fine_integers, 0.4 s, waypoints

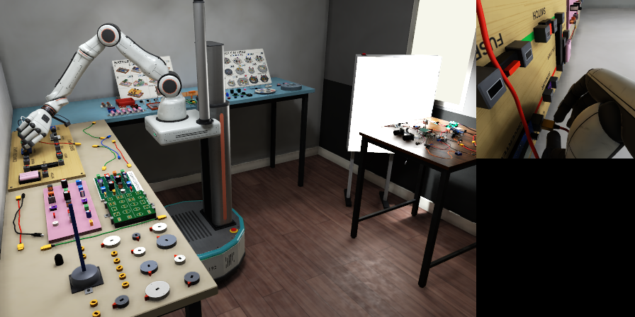R 771 -2 902, 80 7 -59, -5 100 5, 6, tips 24 47 155, 25 87 157, 9 62 104, -14 58 91, -31 56 81. Base. Camera 618 1889 1516, -41 -83 -39, -89 45 -2
77069,-186,90215,-237,22047,829,632,2424,4663,15455,2509,8661,15662,916,6190,10438,-1405,5791,9122,-3082,5582,8101,0,0,0

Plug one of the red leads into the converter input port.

75455,-358,91260,-243,21941,858,1752,2428,3794,15501,2433,9189,15604,908,6195,10441,-1405,5691,9322,-2978,5591,8380,31,40,-1
